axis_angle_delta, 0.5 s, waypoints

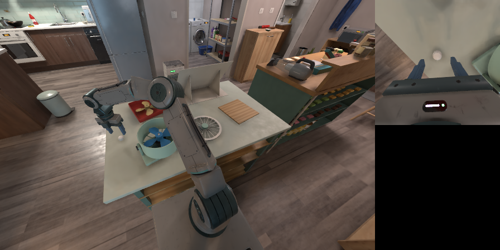R 574 311 64, 1 -1 -100, -48 -88 0, 66. Base. Head -22 46. Camera -2 120 599, 64 -26 -72, -38 -93 0

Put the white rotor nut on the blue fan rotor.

position: -0.1 0.1 -4.9; rotation: 0.54 -0.22 -0.81 0.1
base: 0.0 0.0 0.0
